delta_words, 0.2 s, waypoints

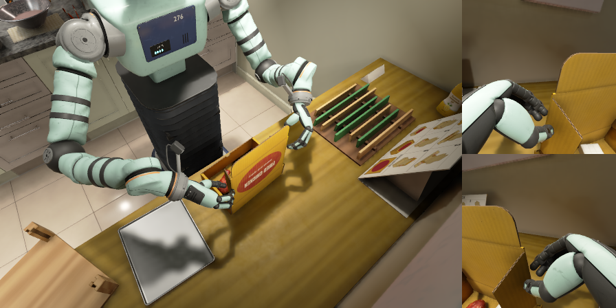R -24 542 271, 58 65 49, 65 0 -76, 14, tips 12 23 103, 17 49 104, 3 50 104. L 141 541 413, -58 64 -50, -66 0 75, 14, tips 12 -24 103, 17 -51 104, 5 -52 104. Base. Camera 1445, -2 82 57, 100 3 0

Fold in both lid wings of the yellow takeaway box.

R left 20 near 13 tipaway 0 open 26t501489501i500516501m500515501 L right 15 down 1 away 17 tipaway 0 open 27t501511501i500484501m499486502 B500500500
